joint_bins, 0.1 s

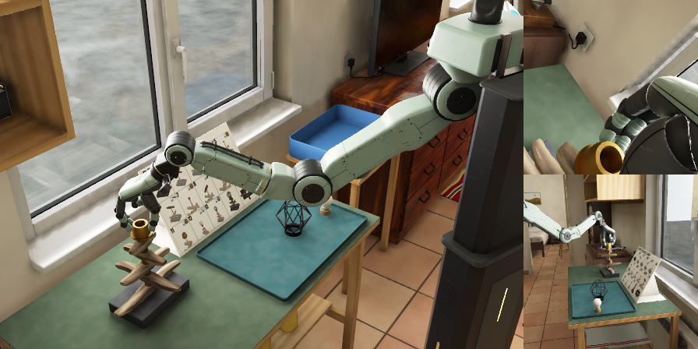R joints -60 47 68 -7 -79 12, 468 669 269, -1 0 -100, 67 74 0, 40, tips 20 26 149, 31 85 150, 9 86 150, -14 52 67. Torso joints 704. Base. Camera -765 1050 1196, 72 -45 -53, -53 -85 0

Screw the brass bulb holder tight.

123 131 122 110 123 158 57 128 128 128 128 128 128 128 128 128 128 128 128 128 128 128 128
